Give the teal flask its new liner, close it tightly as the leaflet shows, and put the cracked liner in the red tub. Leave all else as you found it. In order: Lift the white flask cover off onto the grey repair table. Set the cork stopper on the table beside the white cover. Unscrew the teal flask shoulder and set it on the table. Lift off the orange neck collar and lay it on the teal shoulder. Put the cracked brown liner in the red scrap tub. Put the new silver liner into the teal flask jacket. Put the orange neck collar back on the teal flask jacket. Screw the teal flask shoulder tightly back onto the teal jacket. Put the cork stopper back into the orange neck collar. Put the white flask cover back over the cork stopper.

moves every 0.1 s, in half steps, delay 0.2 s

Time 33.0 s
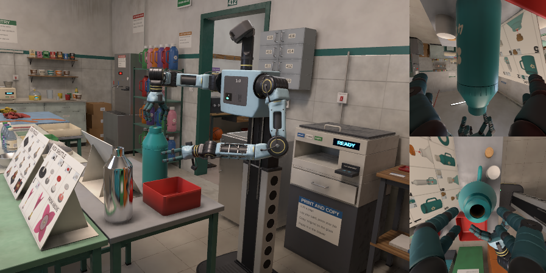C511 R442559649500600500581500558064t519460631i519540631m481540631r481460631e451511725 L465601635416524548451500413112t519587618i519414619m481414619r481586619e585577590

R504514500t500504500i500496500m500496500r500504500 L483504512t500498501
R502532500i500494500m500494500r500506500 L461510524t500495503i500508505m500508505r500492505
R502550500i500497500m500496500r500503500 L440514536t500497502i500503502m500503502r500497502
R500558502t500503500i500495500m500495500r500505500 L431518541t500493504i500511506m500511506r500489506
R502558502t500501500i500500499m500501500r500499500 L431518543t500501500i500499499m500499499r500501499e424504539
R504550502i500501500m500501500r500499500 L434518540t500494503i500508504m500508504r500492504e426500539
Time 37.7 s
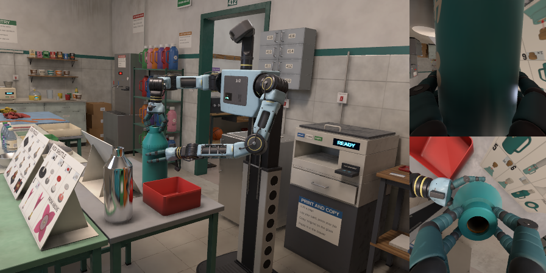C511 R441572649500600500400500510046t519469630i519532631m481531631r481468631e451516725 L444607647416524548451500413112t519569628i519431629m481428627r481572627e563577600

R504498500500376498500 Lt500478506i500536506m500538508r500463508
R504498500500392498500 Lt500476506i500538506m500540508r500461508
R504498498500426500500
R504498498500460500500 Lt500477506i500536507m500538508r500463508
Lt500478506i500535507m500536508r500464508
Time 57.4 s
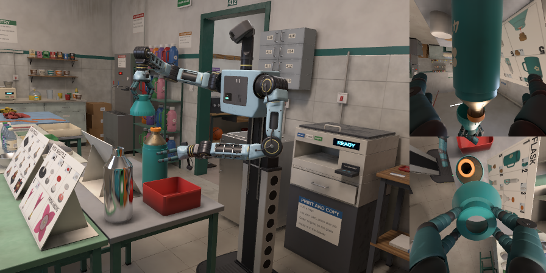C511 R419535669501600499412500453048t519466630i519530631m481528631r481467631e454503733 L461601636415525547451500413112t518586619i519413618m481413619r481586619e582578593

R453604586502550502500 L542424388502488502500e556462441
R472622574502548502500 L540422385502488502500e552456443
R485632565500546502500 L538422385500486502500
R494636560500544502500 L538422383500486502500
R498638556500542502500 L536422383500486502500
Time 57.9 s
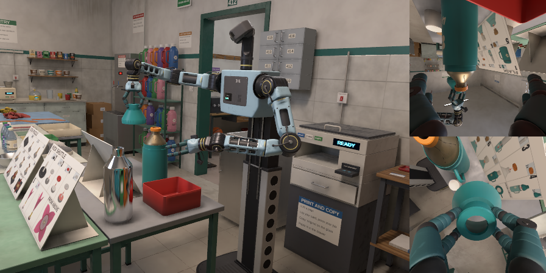C511 R405551687501600500401501486048t519466630i519530631m481529631r481467631e456509743 L471587614412525541458500409112t518586619i519413618m481413619r481586619e596572582

R501638554500542500500 L536422383502486502500
R500640556500542500500i501463484m501463484r501537486 L536422383502486502500e543434448
R500638556500542502500e511528515 L536422383500486502500e543434456
R500640556500542502500e505528507 L538422383500486502500
R500638556500542502500i501463484m501463484r501537486 L538422383500486502500
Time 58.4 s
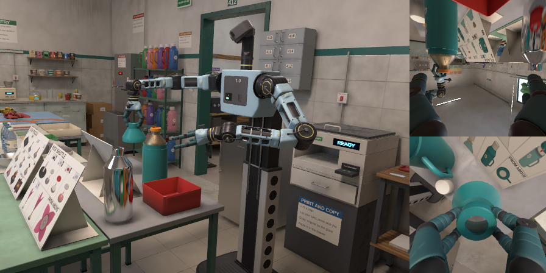C511 R403579699501600500401501517048t519466630i519530631m481528631r481467631e460517750 L479572591408525532467500406112t518586619i519413618m481413619r481586619e606559570

R500638556500542502500i501463484m501463484r501537486 L536422383500486502500
R501634554500542502500i501463484m501463484r501537486 L536422383500486502500
R501628550500540502500i501463484m501463484r501537486 L536422383500484502500
R502606540500532502500i501463484m501463484r501537486 L536426387500486502500
R501582528500522502500i501463484m501463484r501537486 L535430391500486502500
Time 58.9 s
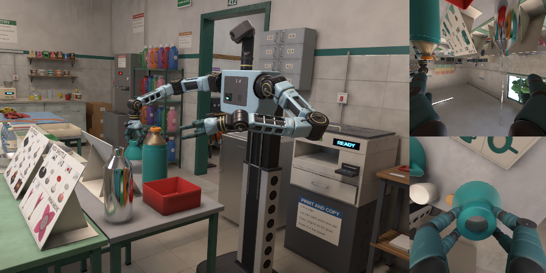C511 R402607710501600500411501545047t519466630i519530631m481528631r481467631e461523750 L486557567406525523476500403112t518586619i519413618m481413619r481586619e614548565

R502562516i501463484m501463484r501537486 L530438405502488502500
R503548506i501463484m501463484r501537486 L526448420502490500500e503486492
R504530504i501463484m501463484r501537486 L520460442500492500500e499484490
Ri501463484m501463484r501537486 L514472461500494500500e501486492
R502504500i501463484m501463484r501537486 L510482479
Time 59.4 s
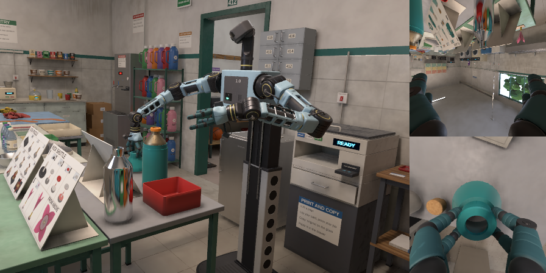C511 R402625716501600500419501558047t519466630i519530631m481528631r481467631e460530746 L492544546404524515484500401112t518586619i519413618m481413619r481586619e616545564

Ri501463484m501464484r501537486
Ri501463484m501464484r501537486
Ri501463484m501464484r501537486
Ri501463484m501464484r501537486
R502500502i501463484m501464484r502537486
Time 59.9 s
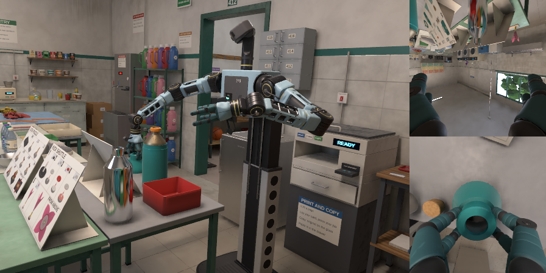C511 R402627716500600500419500558047t519466630i519530631m481528631r481467631e460531745 L494540541404525513487500401112t518586619i519413618m481413619r481586619e616543563

Rt499512498i501480494m501480494r501520495
R502498502t500501500i500501500m500501500r500501500
Rt500498500i500502500m500502500r500498500
Rt500496500i500504500m500504500r500496500
Rt500493500i500508500m500510500r500493500
Rt500493500i500509500m500511500r500493500
R502486500t500498501i500506500m500508500r500496500
R502464500m500503500r500499500
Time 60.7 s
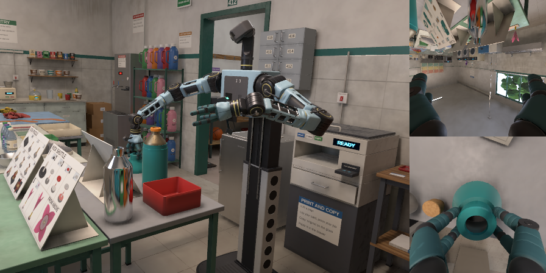C511 R402627716500600500419500558057t519461630i519535631m481533631r481463631e460531745 L494540541404525513487500401112t518586619i519413618m481413619r481586619e616543563

R507436493500498502500r500501500
R516412478500492502500
R529398457500486504500
R541392436499480506500
R548392420499474506500
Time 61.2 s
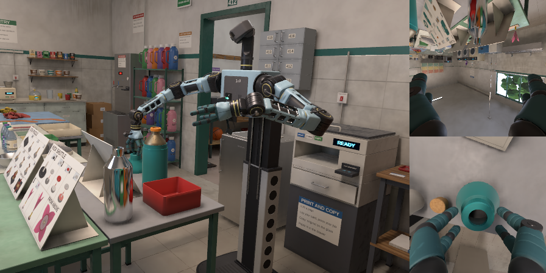C511 R403619715499600500418500557065t519459631i519540631m481541631r481459631e461527749 L494540541404525513487500401112t518586619i519413618m481413619r481586619e616544563

R555394411499472506500 L502500500
R558396407497470506500
R558398407497470508500
R558398407497468508500
R558398405497468508500e485474484
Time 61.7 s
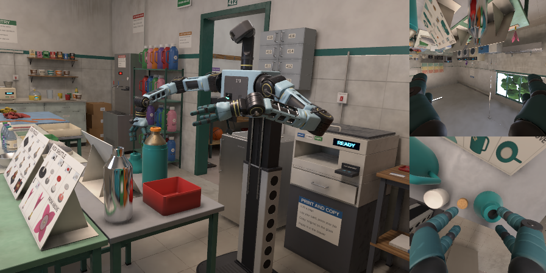C511 R412597700494600499410495542065t519459631i519540631m481541631r481460631e464520755 L494540541404524513487500401112t518586619i519413618m481413619r481586619e616543563

R558398405497468506500e479474472
R558400405499470506500
R560404404500468504500
R560408400500468502500
R563420396502468498500
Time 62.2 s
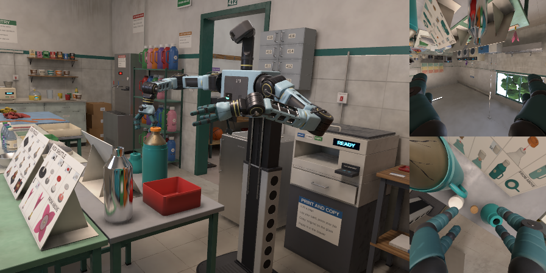C511 R423577681489599495403490522065t519459631i519540631m481541631r481460631e462515752 L494540541404524513487500401112t518586619i519413618m481413619r481586619e616543563

R565438392505470492500
R561458398507472487500
R554478407510476485500
R543490428510482485500
R531496451507486489500
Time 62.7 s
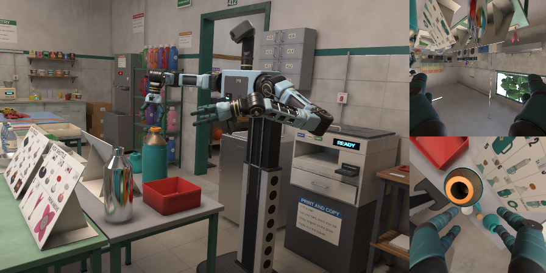C511 R435562659492600495400492500065t519459631i519540631m481541631r481460631e454512737 L494540541404525513487500401112t518586619i519413618m481413619r481586619e616543563

R521498472503492492500
R511498487500496496500
hold
hold
R502500500
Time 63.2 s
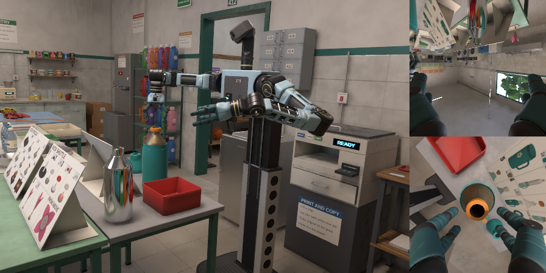C511 R442561649500600500400500491065t519459631i519540631m481541631r481460631e451511725 L494540541404524513487500401112t518586619i519413618m481413619r481586619e616544563

hold
hold
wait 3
R499500506
hold
R499500506
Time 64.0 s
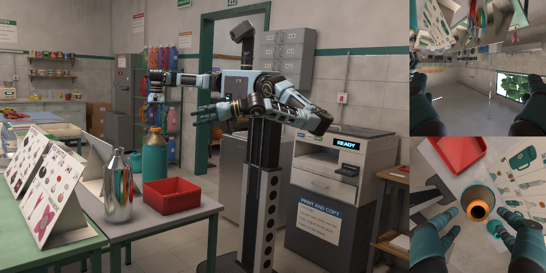C511 R442561648500600500400500491065t519459631i519540631m481541631r481460631e451511724 L494540541404524513487500401112t518586619i519413618m481413619r481586619e616544563

hold
hold
hold
R502520502t499505500i500495500m500495500r500505500
R502542504
R502560504i500495500m500495500r500505500
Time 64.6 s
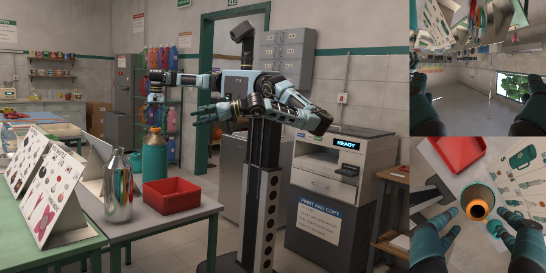C511 R441561649500600500400500491065t519459631i519540631m481541631r481460631e451511725 L494540541404524513487500401112t518586619i519413618m481413619r481586619e616544563

R502562504t500505500i500495500m500495500r500505500
R502544502t500505500i500495500m500495500r500505500
Rt500502500i500497500m500497500r500503500
Rt500505499i500491499m500491499r500509499
Rt500503500i500497500m500497500r500503500
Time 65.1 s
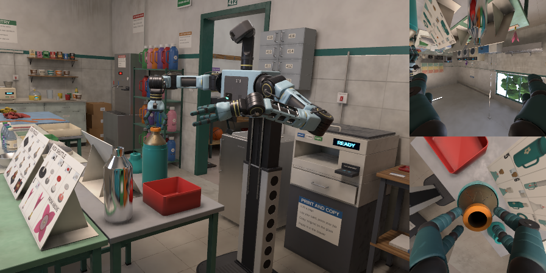C511 R441571649500600500400500491051t518467631i519534631m481534631r481466631e451515725 L494540541404525513487500401112t518586619i519413618m481413619r481586619e616544563

Rt500501500i500499500m500499500r500500501
Ri500502500r500498500
Rt500505500i500496500m500495500r500505500
R502502504m500495500
Rr500505500
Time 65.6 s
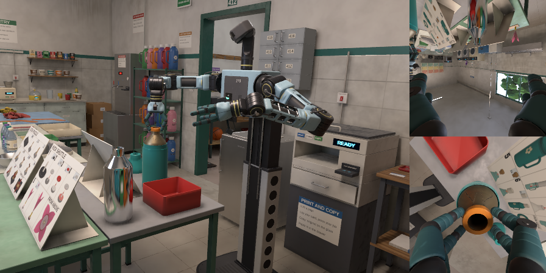C511 R442572649500600500400500491044t518470631i519530631m481530631r481470631e451516725 L494540541404524513487500401112t518586619i519413618m481413619r481586619e616544563

R502500502t500502499
R500498502t500506498i500491498m500490498r500509498
Rt500510497i500484496m500484496r500515496
Rt500511497i500483495m500482495r500516495
hold
hold
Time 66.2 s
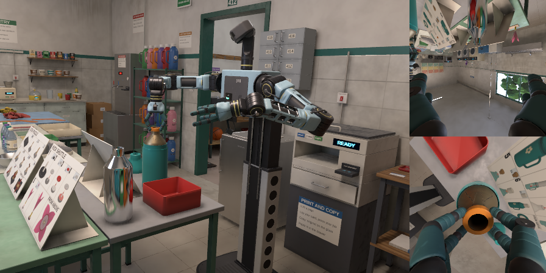C511 R442572649500600500400500491037t518474631i519527631m481527631r481474631e451516725 L494540541404524513487500401112t518586619i519413618m481413619r481586619e616544563

hold
R502488502
R502466504
R497450514500502500500
R485444531500506500500e504472522 Le498498498
R468458559500514500500
R451480589500522500500
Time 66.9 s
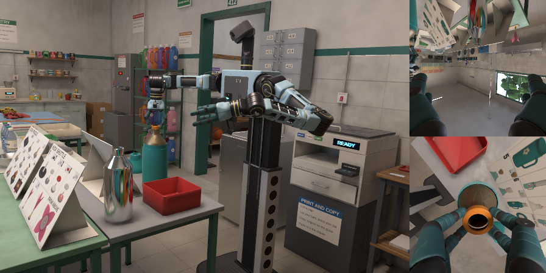C511 R441568649500600500400500491036t519474630i519526631m481526631r481474631e451514726 L494540541404524513487500401112t518586619i519413618m481413619r481586619e616544563

R441512609500528500500
R436540614500530500500
R438566612502532500500
R441582607502532500500
R444592601502532500500
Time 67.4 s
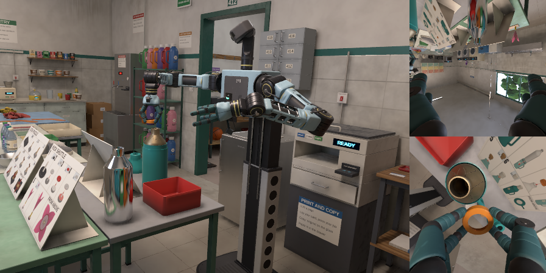C511 R432565665500600499400500505036t519474630i519526631m481526631r481475631e455513739 L494540541404524513487500401112t518586619i519413618m481413619r481586619e616543563

R446596597500530500500
R448598595500530502500
R448598595500530502500
R448600595500530502500
R448600595500530502500
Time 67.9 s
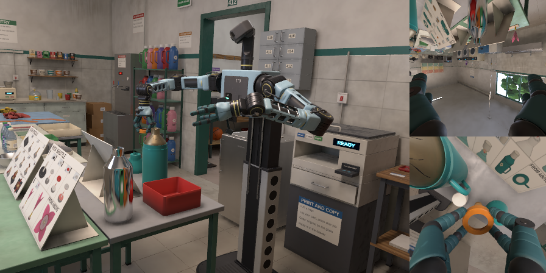C511 R420583685501600500404501527036t519474630i519526631m481526631r481475631e460517750 L494540541404525513487500401112t518586619i519413618m481413619r481586619e616543563

R448598593500530502500
R451594591502530502500
R454586582502526502500
R461574570500522502500
R470556553500518502500
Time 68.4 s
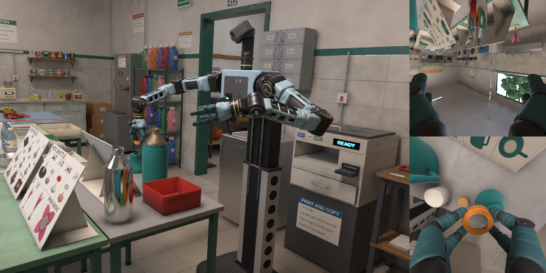C511 R409604704501600500412501547036t519474630i519526631m481526631r481475631e462522752 L494540541404525513487500401112t518586619i519413618m481413619r481586619e616543563

R480540538500514502500e495510487
R488524523
hold
hold
R502500500500500502500
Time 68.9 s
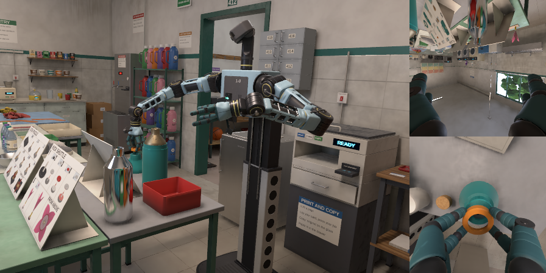C511 R402616715501600500418501558036t519474630i519526631m481526631r481475631e461526750 L494540541404525513487500401112t518586619i519413618m481413619r481586619e616543563

hold
hold
R502508500
R502518500
R504524498
